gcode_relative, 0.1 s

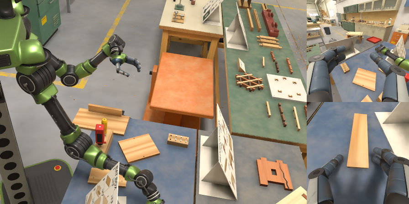R 372 -809 801, -46 -64 -61, -86 48 14, 72, tips 0 -45 145, 12 44 146, -12 43 146. L 559 -160 1198, 28 -95 -15, -96 -27 -10, 59, tips 0 38 145, 12 -37 146, -12 -37 146. Base. Camera -37 -1353 2108, 41 65 -64, 88 -46 9

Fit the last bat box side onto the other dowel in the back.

T1 G91 G1 X0.0 Y0.0 Z0.0 A0.0 B0.0 C0.0 S53.9
T1 M100 (thumb) 0.0 6.2 0.0
T1 M100 (index) 0.0 -6.2 0.0
T1 M100 (middle) 0.0 -6.2 0.0
T2 G91 G1 X0.0 Y0.0 Z0.0 A0.0 B0.0 C0.0 S59.0
